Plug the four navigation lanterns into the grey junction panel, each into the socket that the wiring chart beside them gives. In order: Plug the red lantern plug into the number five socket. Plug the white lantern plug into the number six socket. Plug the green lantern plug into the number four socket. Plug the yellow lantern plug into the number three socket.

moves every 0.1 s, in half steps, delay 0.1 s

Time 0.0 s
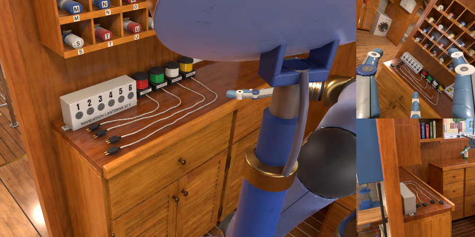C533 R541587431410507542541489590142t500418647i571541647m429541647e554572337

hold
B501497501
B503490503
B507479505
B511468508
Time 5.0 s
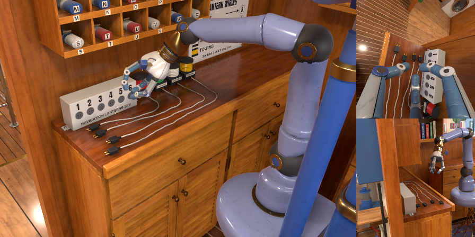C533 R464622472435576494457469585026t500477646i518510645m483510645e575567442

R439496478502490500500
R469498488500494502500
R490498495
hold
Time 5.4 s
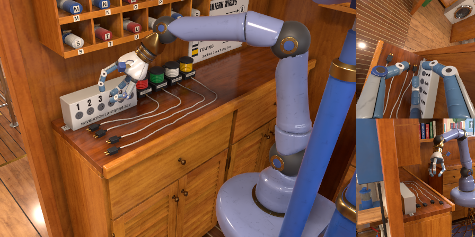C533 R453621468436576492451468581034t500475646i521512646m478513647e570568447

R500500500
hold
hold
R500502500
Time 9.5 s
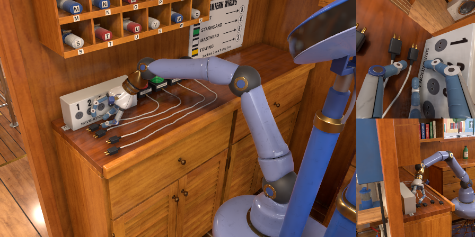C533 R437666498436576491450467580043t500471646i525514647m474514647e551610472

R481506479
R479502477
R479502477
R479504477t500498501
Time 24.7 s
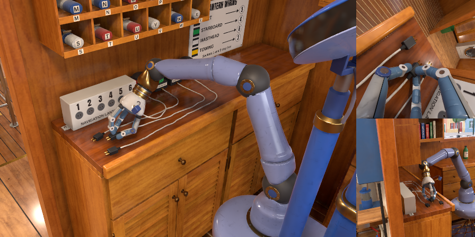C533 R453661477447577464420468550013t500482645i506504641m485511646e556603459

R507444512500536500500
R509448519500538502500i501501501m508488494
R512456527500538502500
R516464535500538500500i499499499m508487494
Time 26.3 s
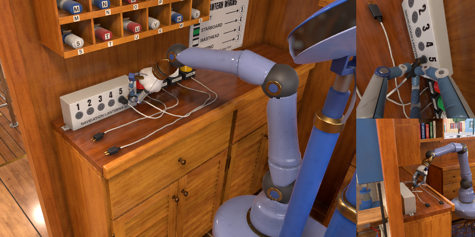C533 R467647513442575533510466594013t500482645i505503641m484509646e569596447

R509520545502538500500t499514493i500499500m514483489
R505530540502538500500
R498534528502530500500
R495532516500520500500t499514493i501500501
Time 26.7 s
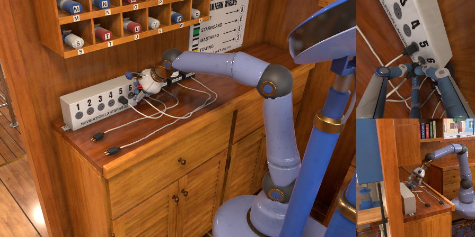C533 R468652522452574547533466588013t500482645i506503641m484509646e565598448

R498520506t499512495i504502503m511484491
Rt499510496i507504504m509487493
Rt499511495i505503503
Rt500509496i499500499m508491495
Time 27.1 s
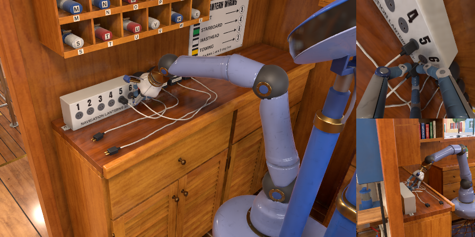C533 R468655523454574548536466587017t500481646i511506644m484509646e563598448

R498500500t500507497i499500499m506493496
R496500502502498502500
R492502505504496506500
R491500507
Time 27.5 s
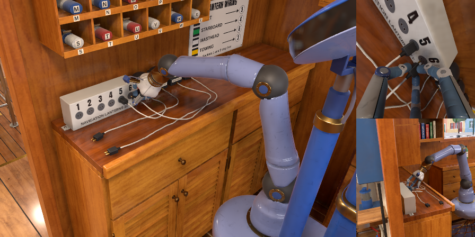C533 R467655523452573549536466587017t500481646i510506643m484510646e563598448

R493500508
R493500508
R493500508
R493500508
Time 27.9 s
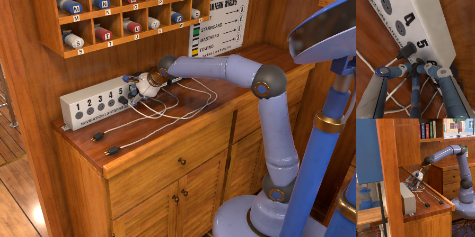C533 R465655524451572549536466587017t500481646i510506643m483510646e562598449

R493500508t500508496i498499498m508491495
Rt500510496i496498498m510490495
Rt500511495i495497497m512490493
Rt499513494i495497497m513488492
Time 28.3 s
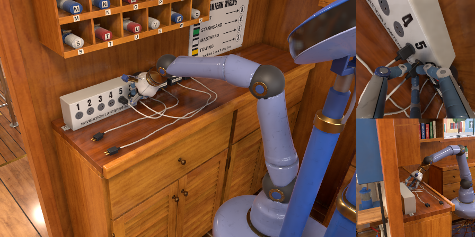C533 R465655525451572549536466587014t500481646i507504641m483510645e561599449

Rt499514493i495497496m514487491
Rt499517491i492495495m518485488
R498500502506500506500t499523486i486491489m526480480
R500502502511500513500t499524486i486491490m527480479
R502502500515500515500t499524486m527480479
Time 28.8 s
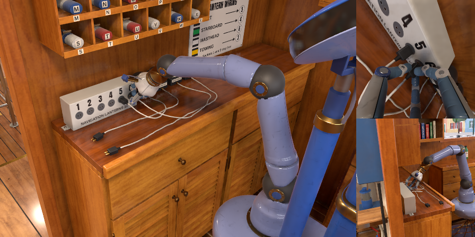C533 R465655525449570550537464586011t500482645i503502638m484509645e563598448

R500502500515500513500t499524486i488493492
R498502502509500509500
R496502504
R494500506
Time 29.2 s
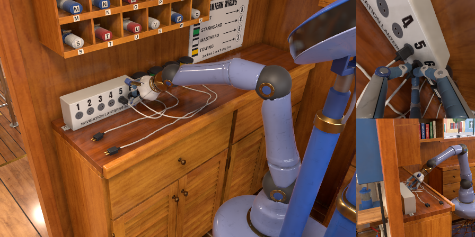C533 R465655525444561556539460583010t500482645i502501638m484509645e565597446

R491500507t499524486i490494493m527479479
R491502509
R491502509
R489502509t499525485m528480478
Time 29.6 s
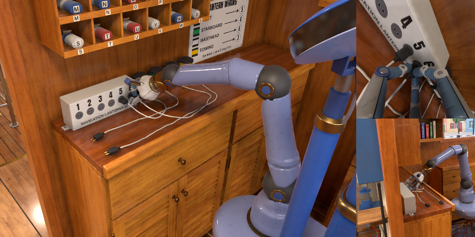C533 R465655525444562556539461583010t500482645i502501638m483509645e564598447

R489502511
R487502513t499525485i492495494
hold
hold
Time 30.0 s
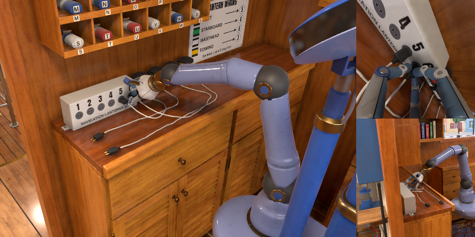C533 R464655526444562556539460583010t500482645i502501638m483508645e563598447

R496502504t499525485i493496496
R500502500t499520490i495497497m522484485
Rt500507497i498499499m508494496
R500502502t500499500i500500499m499500500
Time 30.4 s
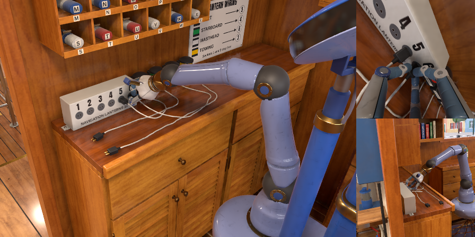C533 R464655526444561556539461583012t500481646i502501638m482510646e564598447

Rt500499500i501500500m499500500
Rt500499500i502501500m499500500
Rt500498500i503502501m498500500
R500500500
Rt500498499m498500499
Rm499500500
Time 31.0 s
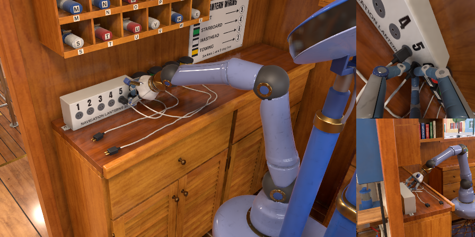C533 R464655526444561556539461583018t500477645i505503639m480510645e564598447

Ri504502501m499501500
Rt500500501i510506505m499501501
Rt500499501i513507506m499502501
R502496496t500499501i511507505
R509486489t500499501i509505504
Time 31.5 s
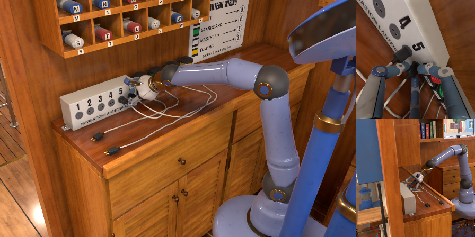C533 R464655526444561556539461583026t500477646i513507643m479511646e564598447

R515474481500498500500i508505503
R514470473498486498500
R508472468496472496500t500499500i501501500
R498478468496462496500
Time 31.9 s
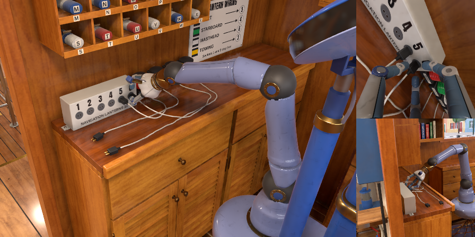C533 R466650521441562552534461586033t500476647i522513646m479512646e570596445

R488484465496460496500
R480490465496460496500
R476494464498460498500
R474496466498460498500
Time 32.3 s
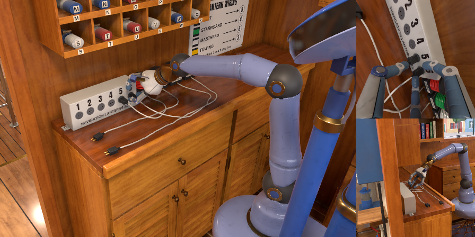C533 R463647513432565533508462592034t500475646i521513646m479512646e571596446

R472498466498460496500
R472500468498460496500
R474500468498460496500
R474500468498460496500
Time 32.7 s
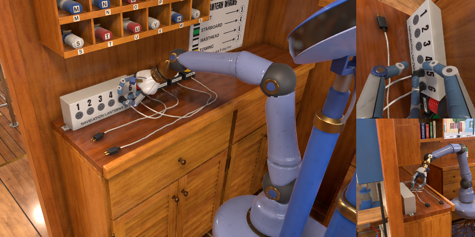C533 R458647506427567512481463591034t500475646i521513646m479512646e567598451

R474500468498460496500
R472500468498462496500
R472500468500462496500
R472502468500460496500
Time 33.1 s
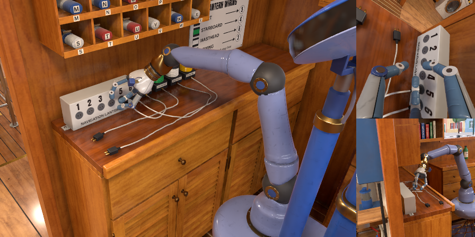C533 R452647499429570492455464582034t500475646i521513646m479512646e561601457

R474504468500460496500
R474510468500462496500
R474516470502462496500
R478524474502462496500
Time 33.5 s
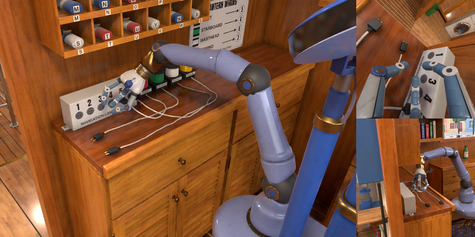C533 R447649491437572473433466566034t500475646i521513646m479512646e552606465

R481532481502462496500
R485536485502462496500
R489540491502464496500
R492536493500470498500
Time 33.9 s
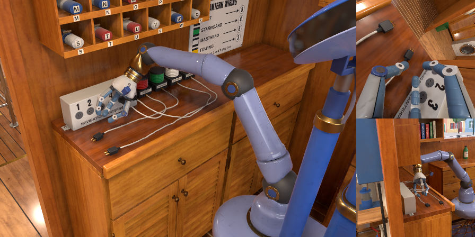C533 R443655487449575459417467544034t500475646i521513646m479512646e543615472

R494530496500480498500
R498516498500490500500
R500506498
R500500500
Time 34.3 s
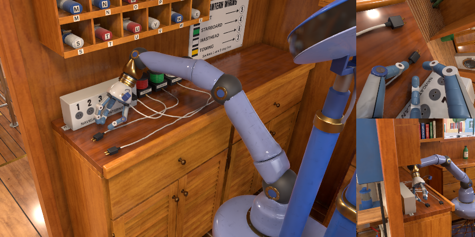C533 R442660486455576453411468533034t500475646i521513646m479512646e540618474

hold
hold
R497502490500496500500
R491506479502494500500
R486510471502492498500
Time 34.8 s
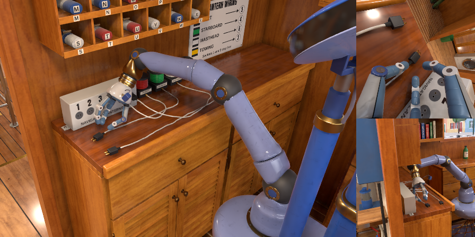C533 R442661485456576452411468531034t500475646i521513646m479512646e539619474

R486512471500492500500
R488520475500492500500
R491524483500494500500
R495522492
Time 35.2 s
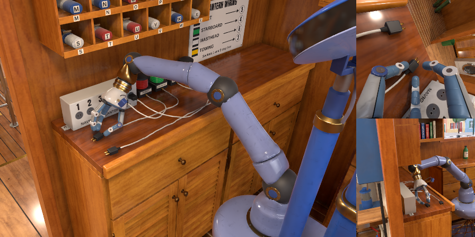C533 R439664479459576450409468526034t500475646i521513646m479512646e536620473

R496518496
hold
R498508500
Rt500502501i497498500m503498500
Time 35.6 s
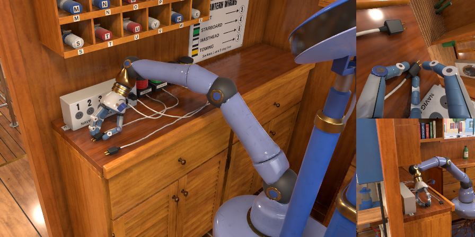C533 R439666479459576450409468526032t500477645i521513646m479512646e536621473

hold
Rt500502501i497498500m503498500
Rt500503501i497498500m503498500
Rt500497501i497498500m499500500
Rt500501500i498499499m502498499
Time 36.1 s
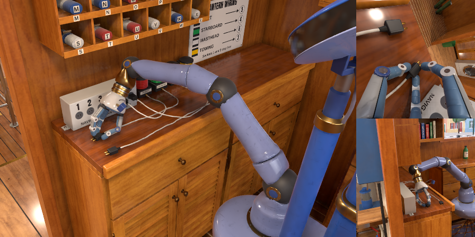C533 R439667479459576450409468526024t500481646i518510646m482511647e536621473

Rt500506497i492495495m510493495
Rt500511495i486491492m517489491
Rt500512494i486492492m517488490
Rt500512495m515487491
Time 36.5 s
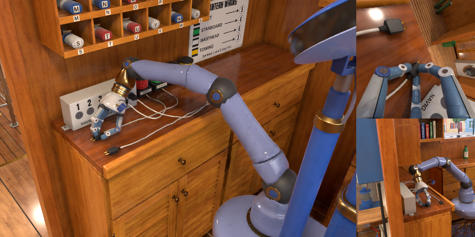C533 R438667478459576450409468526015t500482645i509505642m485512645e536621473

R502494504t500512495i493496497m515487491
R505476508502504500500m515486490
R507466512502514500500t500510496i498499500m512487492
R509466511500526500500t500508497i502501502m509488494
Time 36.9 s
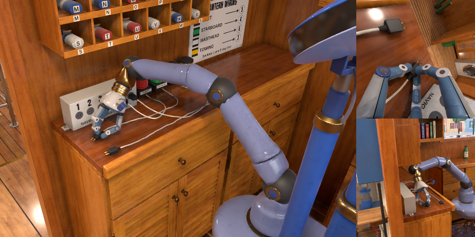C533 R439664480458576451409468527013t500482645i506503641m485511646e538619472

R509474511498534500500
R511478511500538500500t500509496m509487494
R513482515500538500500t500511495i498499499m510486493
R513484515500538502500t500510495m509487493
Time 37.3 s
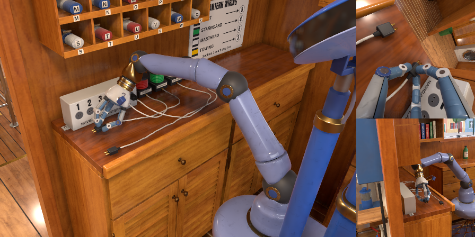C533 R441659482447576462419468549014t500482646i508504642m485511646e546610467

R513486517500540502500t500511495i497498498m511486492
R515488515500540500500t500513494i495498497m513485491
R515490515500538500500t500514493i495497497m514484490
R515492517500538500500
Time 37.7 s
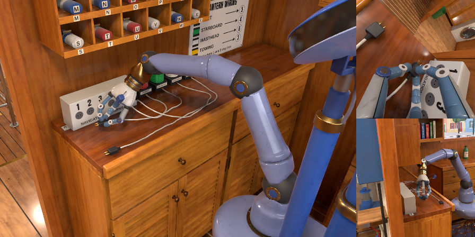C533 R443657486438575478436467569013t500482646i506504641m485510646e553604460

R515494517500538500500i497498498m514483490
R517496517500538500500t500512494i501500500m511485491
R515498517502538500500t500513493i499499499m513483490
R515500517502540498500t500514493i498499499
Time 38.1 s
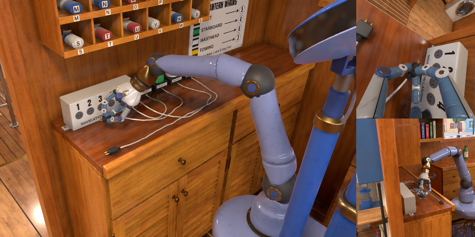C533 R447656490434575496457467584013t500482646i506503641m484510646e558600453

R515500517500540498500t500513494i500500501m512484491
R515498517500538500500t499514493i499499499m514483489
R515498517502538500500m514482489
R513498517502540500500i499499500
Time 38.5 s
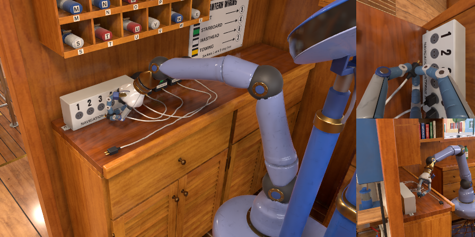C533 R450656495435575514482467593013t500482646i506503641m484510646e561598448

R513498519500540500500i500499500m513482489
R511500519500538500500
R509498519502538500500
R507498520502540500500
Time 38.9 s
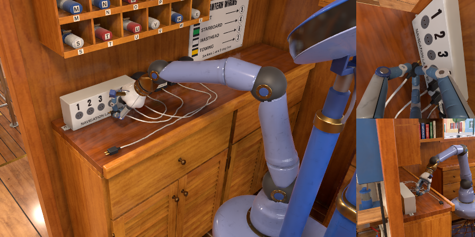C533 R452655499442575532508467594013t500482646i506503641m484510646e561598444

R505500522500540500500t499514493i501500500
R501502522500540500500
R495500522502534500500
R491500519502524500500t499514493i501501501
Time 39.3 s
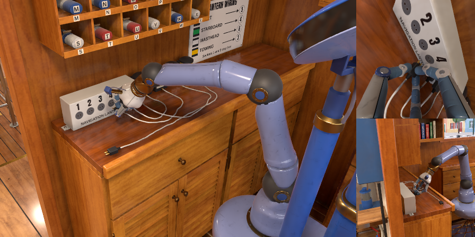C533 R453655504452574547534467588013t500482646i506503641m484510646e556600442

R491500515502514500500t499512494i503502502m511484491
Rt499509496i506503504m509487494
R498500500500502500500t500507497i501501501m507491496
Rt500507497i501501500m507492496
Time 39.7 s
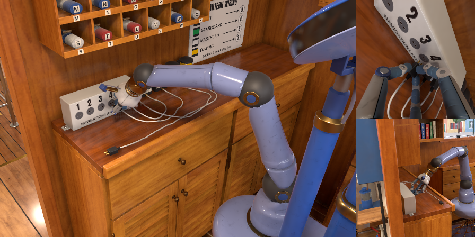C533 R452655507457574552542466584017t500482646i510506643m484510646e553601442

hold
R498500502
R496500506500498502500
R493498508500496504500
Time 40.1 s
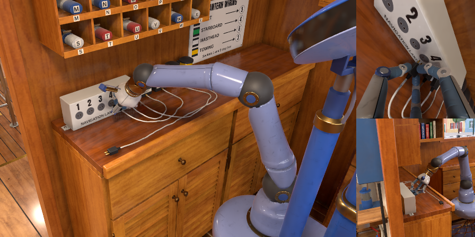C533 R452655507457574551542466584017t500482646i510506643m484511646e552601443

R495498508
R493498508500498502500
R493500508
R493500508
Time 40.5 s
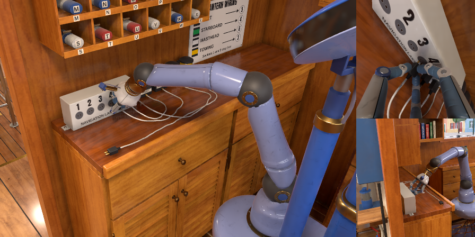C533 R450655509454573550541467585017t500482646i510506643m484511646e552601444

R493498508
R493498508
R493500508
R493500508502500502500t500508496i498499499m508491495
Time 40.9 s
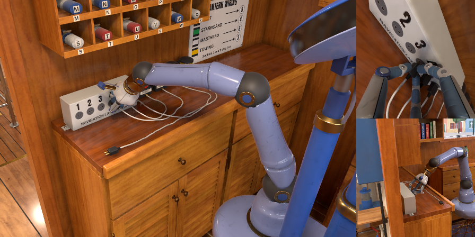C533 R449655510454573550541467585017t500481646i510506643m484510646e550602444

Rt500510496i496498498m510490494
Rt500511495i494497497m512489493
Rt500512494i494497497m513488492
Rt499514494i494497497m515486491
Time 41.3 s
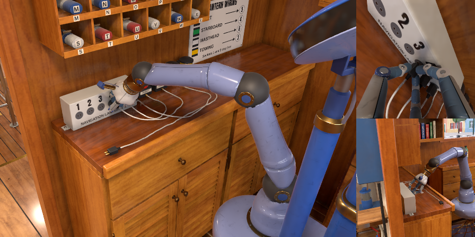C533 R449655510454573551541467585014t500482646i506504641m484510646e550602444

R498502504502500504500t499521489i488493491m523482483
R500502502509500509500t499524486i485491488m527479479
R500502502513500513500t499524486i485491488m528479478
R500502502515500515500t499524485i488492491
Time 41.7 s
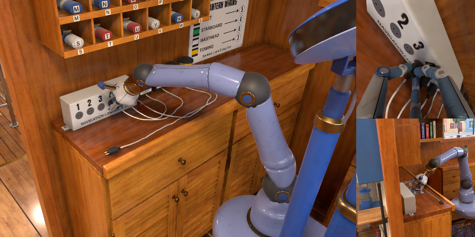C533 R449655510451569554542465584010t500482645i503502638m484509646e552601442

R500502502511500511500t499524485i490493493
R498502504506500506500
R495502508
R493500510
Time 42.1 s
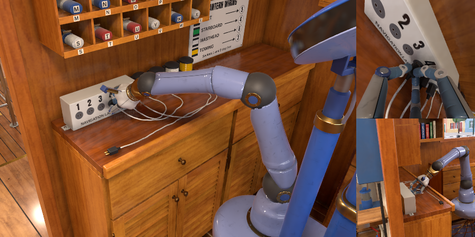C533 R449655510447562557544463581010t500482645i502502638m484509645e554600441

R491500511
R489502511t499524485i491494494m528479477
R489502511
R489502513t499525485i493495495
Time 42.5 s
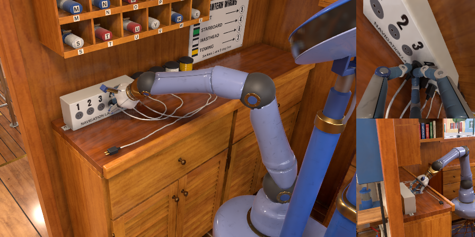C533 R448655511447562558544462581009t500482645i502501637m484509645e553601441

R491502511
hold
Rt499525485i494495496m528478477
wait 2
R498502504
R500502500t499519490i496496498m523484484
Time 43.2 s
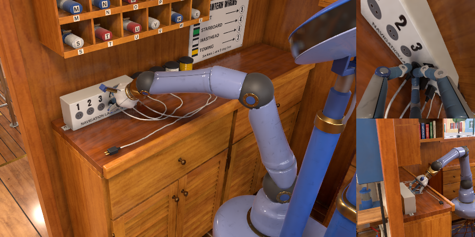C533 R448655511447562557544463581009t500482645i502501637m484509645e552601441

R500502500t500507497i498499499m508493496
Rt500499500i500500499m499500500
R500502502t500499500i501500500m499500500
Rt500499500i502501500m498500500
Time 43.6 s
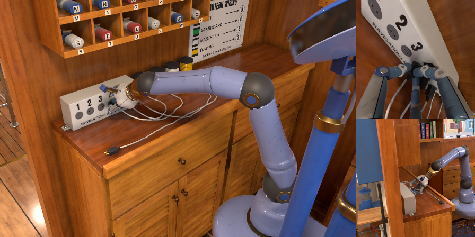C533 R448655511447562558544463581013t500480646i503502638m483511646e553601441

Rt500498500m498500500
Rt500498500i502502501m497501500
Rt500498499i502501500
Rm497501500
Rt500501500
Rm497501500
R502498500m497501501
R504496498t500499500i501501501m495501501
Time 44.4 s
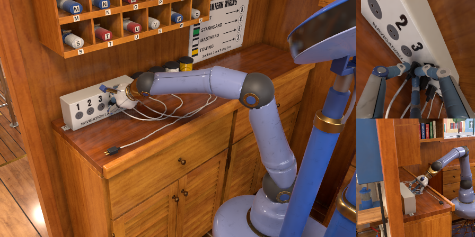C533 R448655511447562558545463581017t500479645i505503638m481511645e553601441

R511486491m495502501
R517476481500498500500i501501500
R520470475500484498500t500499500i504502502m499501501
R518474473498470496500t500498501i510506505
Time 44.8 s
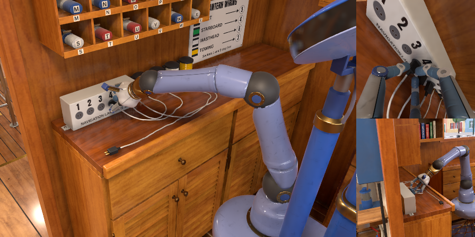C533 R451651508444562555541462583022t500477645i507504639m476512646e558599440

R516480471496464496500t500497501i512507506m501500500
R512482469496462496500i511506505m501501500
R510488467498460496500i508504503
R508492466498460496500t500499500i505502502
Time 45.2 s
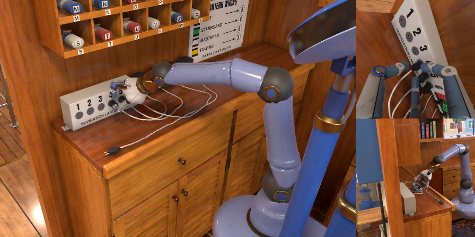C533 R453648501434565538516463591033t500475646i520512645m477513646e567596442

R506494464496460496500
R504498464496460496500i501501501
R504498464498460496500
R502498462498460496500
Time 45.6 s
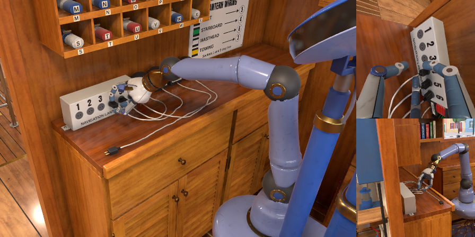C533 R454647493428567518489463592036t500474646i522513646m478513646e570596443

R502498462498460496500
R502500464498460496500
R502498464500460496500
R502500464500460496500
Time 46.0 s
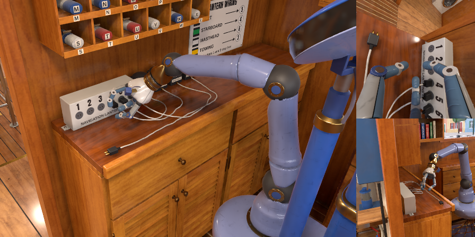C533 R455647484428569498463464586036t500474646i522513647m478513646e569596445

R502500464500462496500
R502500464500462496500
R502500464500462496500
R502502464500460496500
